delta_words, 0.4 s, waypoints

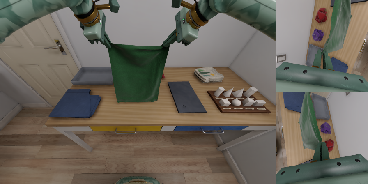R 127 151 447, -43 75 51, -1 -57 82, 2. L -132 154 446, 15 82 55, -1 56 -83, 9. Base. Head 0 46. Camera 598, 0 72 70, 100 0 0

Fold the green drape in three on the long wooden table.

R right 0 close 2 L up 1 near 1 tipaway 0 close 4 B500500500
